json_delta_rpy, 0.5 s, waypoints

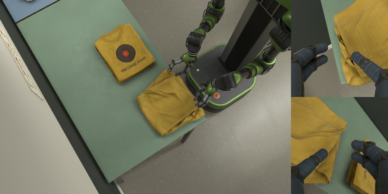R 530 -24 969, 85 1 -53, 42 -63 65, 40, tips 0 -29 145, 12 28 146, -12 28 147. L 519 201 957, 79 13 -60, -30 -76 -57, 40, tips 0 29 146, 12 -28 147, -12 -28 147. Base. Camera 1030 483 2715, -15 -25 -96, -84 54 -1

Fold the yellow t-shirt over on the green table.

{"right": {"position": {"x": -33.6, "y": 6.5, "z": -82.4}, "rotation": {"roll": -25.2, "pitch": 1.7, "yaw": 27.7}, "thumb": {"thumb_x": 0.0, "thumb_y": 0.6, "thumb_z": -0.1}, "index": {"index_x": 0.0, "index_y": 0.3, "index_z": 0.1}, "middle": {"middle_x": 0.0, "middle_y": 0.2, "middle_z": 0.1}}, "left": {"position": {"x": -38.8, "y": -7.8, "z": -76.1}, "rotation": {"roll": 26.6, "pitch": 4.4, "yaw": -22.0}, "thumb": {"thumb_x": 0.0, "thumb_y": 0.2, "thumb_z": -0.5}, "index": {"index_x": 0.0, "index_y": -0.2, "index_z": 0.3}, "middle": {"middle_x": 0.0, "middle_y": 0.0, "middle_z": 0.3}}, "base": {"forward": 0.1, "left": 0.0, "turn_left": 0.0}}
